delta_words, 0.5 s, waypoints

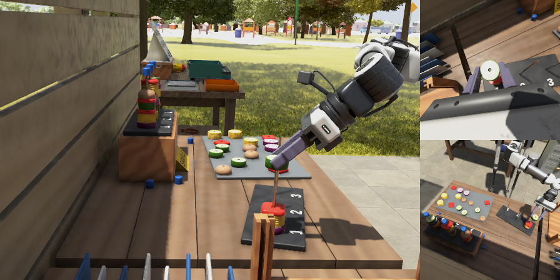R 138 244 789, -70 70 13, 19 0 98, 39. Base. Camera 403, 1 26 97, 100 -3 0

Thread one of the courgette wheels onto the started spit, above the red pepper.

R down 81 tipaway 0 close 3 B500500500
